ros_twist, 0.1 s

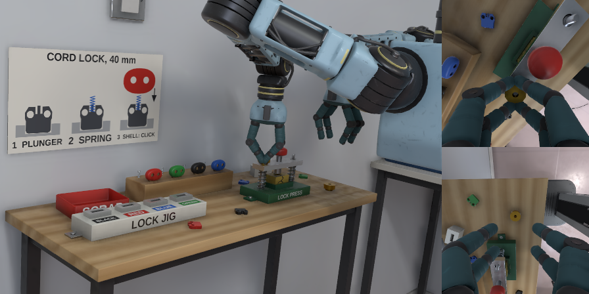R 331 -78 142, 0 0 -100, -100 1 0, 46, tips 19 -31 131, 19 31 131, -19 31 131, -19 -31 131. L 376 144 100, 0 0 -100, -83 -56 0, 0, tips 20 5 131, 19 -8 131, -19 -4 130, -19 4 130. Base. Camera -417 1114 360, 68 -71 -19, -71 -70 9

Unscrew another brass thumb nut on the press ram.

right_twist: {linear: {x: 0.000, y: 0.000, z: 0.000}, angular: {x: 0.00, y: 0.00, z: 0.00}}
right_gripper: {position: 0.046}
right_thumb: {thumb_x: 0.000, thumb_y: 0.000, thumb_z: 0.000}
right_index: {index_x: 0.000, index_y: 0.000, index_z: 0.000}
right_middle: {middle_x: 0.000, middle_y: 0.000, middle_z: 0.000}
right_ring: {ring_x: 0.000, ring_y: 0.000, ring_z: 0.000}
left_twist: {linear: {x: -0.002, y: -0.003, z: 0.000}, angular: {x: 0.01, y: 0.02, z: 2.24}}
left_gripper: {position: 0.001}
left_thumb: {thumb_x: 0.000, thumb_y: 0.000, thumb_z: 0.000}
left_index: {index_x: 0.000, index_y: 0.000, index_z: 0.000}
left_middle: {middle_x: 0.000, middle_y: 0.000, middle_z: 0.000}
left_ring: {ring_x: 0.000, ring_y: 0.000, ring_z: 0.000}
cmd_vel: {linear: {x: 0.000, y: 0.000}, angular: {z: 0.00}}
